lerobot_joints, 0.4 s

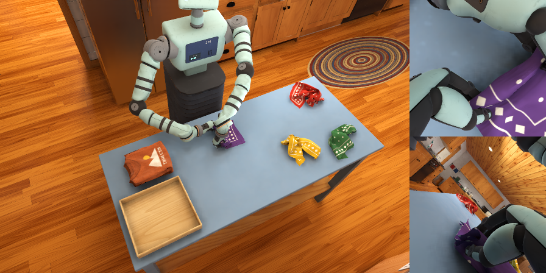R joints 34 44 -47 93 140 -56 -71, 405 -56 865, -1 59 -80, -5 80 59, 0, tips 12 34 103, 19 46 105, 3 47 105. L joints 94 1 -103 41 130 -76 -11, 508 -57 864, 0 58 -82, -5 81 58, 1, tips 14 -33 104, 19 -46 105, 4 -47 105. Torso joints 278. Base. Camera 1184 -519 2098, -50 26 -82, 42 91 3
{"right_j1.pos": 33.7, "right_j2.pos": 43.6, "right_j3.pos": -46.9, "right_j4.pos": 92.6, "right_j5.pos": 139.7, "right_j6.pos": -56.2, "right_j7.pos": -71.2, "right_grip.pos": 0, "right_thumb_x.pos": 12.2, "right_thumb_y.pos": 33.6, "right_thumb_z.pos": 103.3, "right_index_x.pos": 19.0, "right_index_y.pos": 46.4, "right_index_z.pos": 104.8, "right_middle_x.pos": 3.4, "right_middle_y.pos": 46.7, "right_middle_z.pos": 105.1, "left_j1.pos": 94.1, "left_j2.pos": 1.1, "left_j3.pos": -102.9, "left_j4.pos": 40.5, "left_j5.pos": 130.1, "left_j6.pos": -76.2, "left_j7.pos": -11.1, "left_grip.pos": 1, "left_thumb_x.pos": 14.0, "left_thumb_y.pos": -32.9, "left_thumb_z.pos": 103.8, "left_index_x.pos": 19.0, "left_index_y.pos": -45.7, "left_index_z.pos": 105.2, "left_middle_x.pos": 4.0, "left_middle_y.pos": -46.9, "left_middle_z.pos": 104.6, "t1.pos": 278.2, "forward.pos": 0.0, "left.pos": 0.0, "turn_left.pos": 0.0}

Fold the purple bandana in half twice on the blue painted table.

{"right_j1.pos": 34.1, "right_j2.pos": 44.1, "right_j3.pos": -47.3, "right_j4.pos": 93.0, "right_j5.pos": 138.8, "right_j6.pos": -55.9, "right_j7.pos": -70.5, "right_grip.pos": 0, "right_thumb_x.pos": 14.2, "right_thumb_y.pos": 44.6, "right_thumb_z.pos": 99.3, "right_index_x.pos": 17.0, "right_index_y.pos": 38.4, "right_index_z.pos": 101.8, "right_middle_x.pos": 3.4, "right_middle_y.pos": 43.2, "right_middle_z.pos": 103.1, "left_j1.pos": 93.5, "left_j2.pos": -0.1, "left_j3.pos": -102.2, "left_j4.pos": 37.2, "left_j5.pos": 130.7, "left_j6.pos": -77.3, "left_j7.pos": -12.7, "left_grip.pos": 0, "left_thumb_x.pos": 14.5, "left_thumb_y.pos": -44.9, "left_thumb_z.pos": 98.8, "left_index_x.pos": 17.0, "left_index_y.pos": -37.2, "left_index_z.pos": 101.7, "left_middle_x.pos": 4.0, "left_middle_y.pos": -43.4, "left_middle_z.pos": 103.1, "t1.pos": 278.1, "forward.pos": 0.0, "left.pos": -0.1, "turn_left.pos": 0.0}
